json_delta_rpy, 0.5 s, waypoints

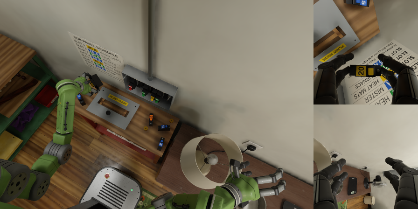R 481 -538 1369, 72 -61 -33, -4 -51 86, 90, tips 18 -53 146, 18 53 147, -18 53 147, -18 -53 147. L 595 332 1048, 56 17 -81, 39 80 45, 55, tips 18 35 147, 18 -35 146, -18 -43 147, -18 42 147. Base. Camera 296 -211 1972, 36 14 -92, 45 -89 4

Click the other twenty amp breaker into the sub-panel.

{"right": {"position": {"x": 0.0, "y": -0.1, "z": 0.0}, "thumb": {"thumb_x": 0.0, "thumb_y": -0.1, "thumb_z": 0.0}, "index": {"index_x": 0.0, "index_y": 0.5, "index_z": -0.8}, "middle": {"middle_x": 0.0, "middle_y": 0.5, "middle_z": -0.8}, "ring": {"ring_x": 0.0, "ring_y": -0.5, "ring_z": -0.8}}, "left": {"position": {"x": -9.1, "y": -58.7, "z": 13.2}, "rotation": {"roll": -19.6, "pitch": -9.0, "yaw": 11.1}, "grip": 0.44, "thumb": {"thumb_x": 0.0, "thumb_y": -0.4, "thumb_z": -0.6}, "index": {"index_x": 0.0, "index_y": 0.0, "index_z": 0.5}, "middle": {"middle_x": 0.0, "middle_y": 44.4, "middle_z": -13.0}, "ring": {"ring_x": 0.0, "ring_y": -43.5, "ring_z": -13.0}}, "base": {"forward": -0.1, "left": 0.0, "turn_left": 0.0}}
